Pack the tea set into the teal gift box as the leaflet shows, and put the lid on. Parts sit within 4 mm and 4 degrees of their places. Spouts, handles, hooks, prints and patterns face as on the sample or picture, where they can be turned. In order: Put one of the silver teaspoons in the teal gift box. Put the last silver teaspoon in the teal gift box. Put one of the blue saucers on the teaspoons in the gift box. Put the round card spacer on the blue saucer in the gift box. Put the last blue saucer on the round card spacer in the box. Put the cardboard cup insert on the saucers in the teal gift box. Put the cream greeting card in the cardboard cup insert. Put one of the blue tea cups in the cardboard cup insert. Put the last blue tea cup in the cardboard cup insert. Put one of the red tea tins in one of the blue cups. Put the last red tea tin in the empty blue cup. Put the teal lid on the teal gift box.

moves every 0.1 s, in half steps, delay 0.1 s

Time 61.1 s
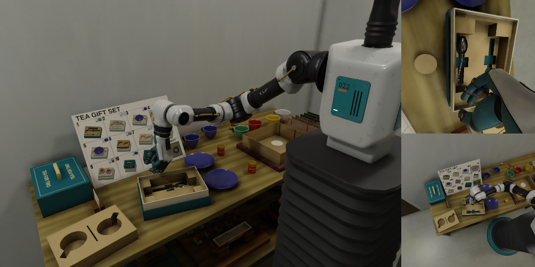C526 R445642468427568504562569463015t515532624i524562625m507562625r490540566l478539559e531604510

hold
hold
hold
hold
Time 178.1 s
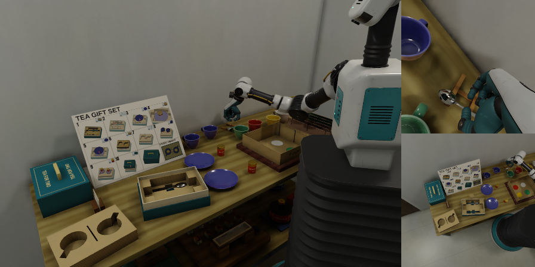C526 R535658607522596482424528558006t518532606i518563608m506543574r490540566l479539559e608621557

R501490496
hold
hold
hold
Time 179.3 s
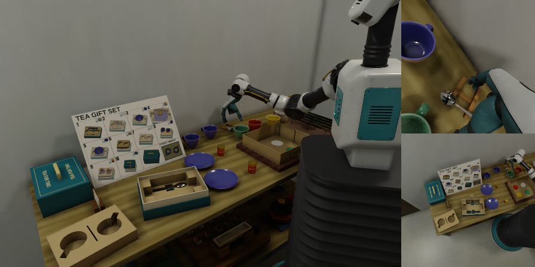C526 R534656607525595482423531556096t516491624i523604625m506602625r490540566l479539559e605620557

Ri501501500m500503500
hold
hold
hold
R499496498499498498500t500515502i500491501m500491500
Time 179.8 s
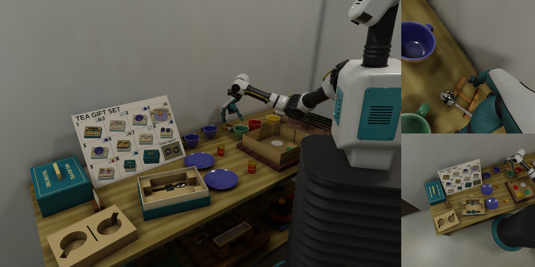C526 R534656607525595482423531556096t515487623i524606624m506606625r490540566l479539559e605620557

R495496494497496495500t500517502i500488501m500488500
R493496494497496495500t500514501i500488500m500488500
R493498494497496495500t499510500i500489500m500488500
R493500494497496495500t499511500i500488500m500488500
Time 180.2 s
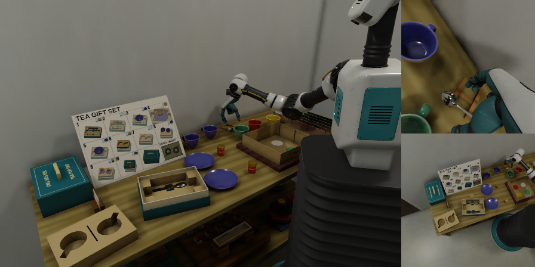C526 R533656606528594481423534553073t516505625i524592625m506593625r490540566l479539559e602619556

R494500492497494495500t500512500i500488500m500488500
R496498493497496495500t500510500i500489500m500488500
R495500494497496495500t500509500i500488500m500488500
R493500494497496495500t500509500i500488500m500488500
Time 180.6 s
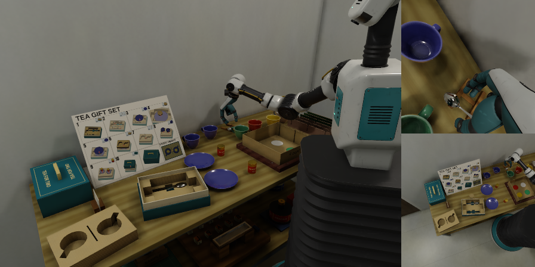C526 R532657606532592480422538550044t515518625i524576626m506577625r490540566l479539559e597619554

R493500494497496495500t500510500i500487500m500488500
R493500494497496495500t500511500i500494500m500492500
R495500494497494495500t500506500i500495500m500494500
R495500494497494495500t500501499m500499499
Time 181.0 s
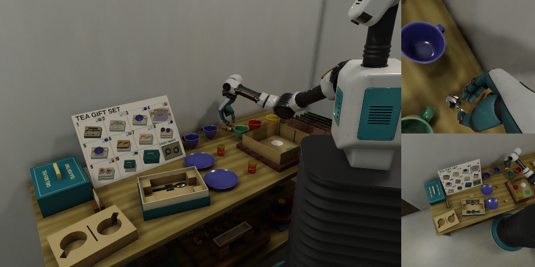C526 R531657605536591479422542547019t515530625i524564626m506564626r490540566l479539559e592617553

R496500493497496495500t501505498i499495499m500496499r500500499
R496500493497496495500t500502500i500499500m500498500r499500500
R495500494497496495500r499500500
R495500496497496495500r500500501
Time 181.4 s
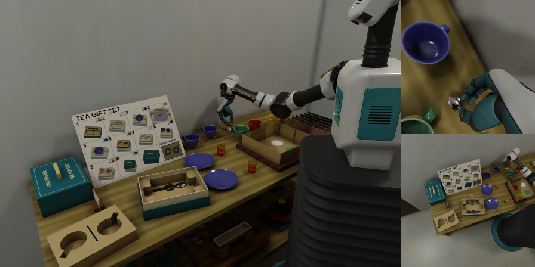C526 R530658604540589478422546543012t515533624i524560625m506560625r490540566l479539559e588615552

R493500494497496495500
R495500494499496496500
R495500494499496496500
R496500493497496495500
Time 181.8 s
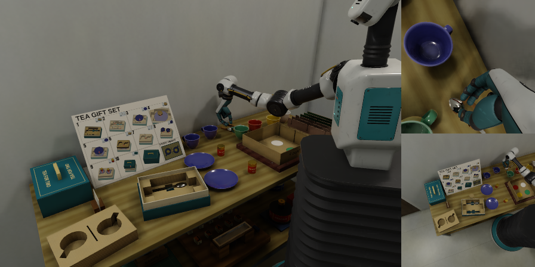C526 R528659604544587478423549540013t515533625i524561626m506561625r490540567l479539559e583613550

R494500492497496495500
R496502493497496495500
R495500494499496496500
R495500494499496496500
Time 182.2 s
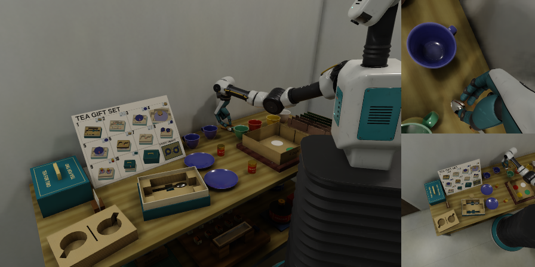C526 R527660603548585477424553537013t515533625i524561626m506560625r490540567l479539559e578609549

R496500493498494493500
R498502493
R498502493497496495500
hold
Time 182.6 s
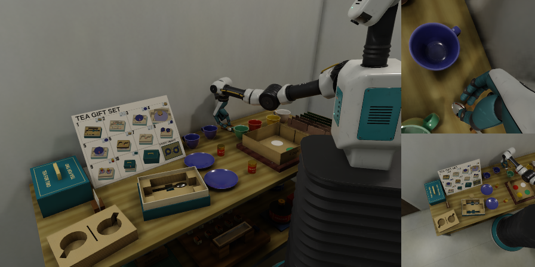C526 R526661602552582477425557534013t515533625i524561626m506560625r490540567l479539559e573604548

R501496496501498498500
hold
hold
hold
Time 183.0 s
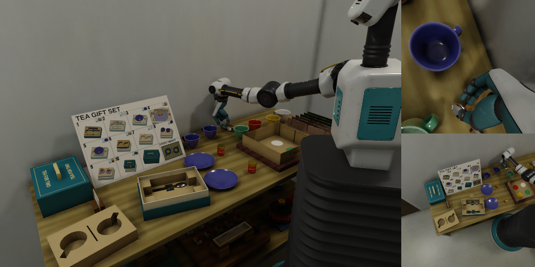C526 R525661602553582478425558532013t515533625i524561626m506561625r490540567l479539559e571601548

hold
hold
R506494493
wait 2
R504494495
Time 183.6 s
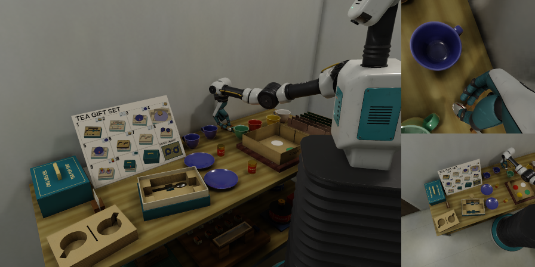C526 R526661602553582478425558532013t515533625i524561626m506560625r490540567l479539559e572602548

hold
hold
R504508495
R506520495499500502500
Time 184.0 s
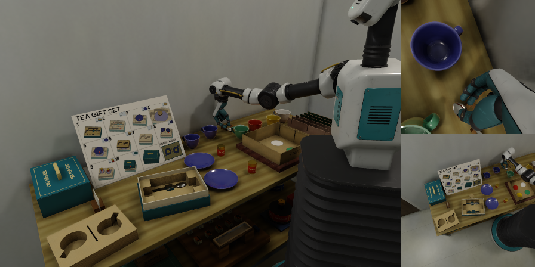C526 R526661602553582478425558532013t515533625i524561626m506560625r490540567l479539559e572602548

R508524494
R510518495
R508508494
hold
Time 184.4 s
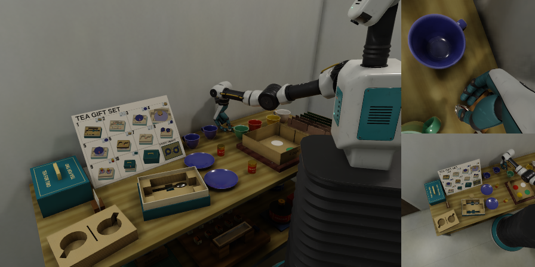C526 R527667602553582477425557532013t515533625i524561626m506560625r490540567l479539559e572604547

hold
Rt500506500i500494500m500495500
hold
Rt500507500i500493500m500495500
Rt500506500i500494500m500495500
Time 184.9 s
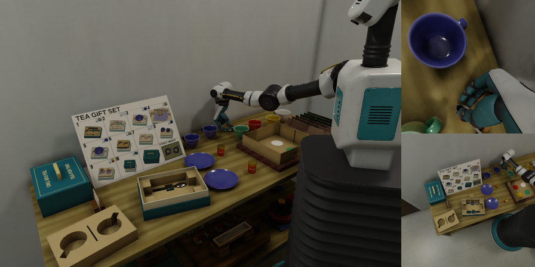C526 R527667601553582477425557532005t515537625i524557626m506557625r490540567l479539559e573604547

Rt500502499m500495500
Rt501508497i499495498m500498499r500500499
Rt501515495i498494497m500497497r500500497l500500498
Rt502520492i497493496m500495496
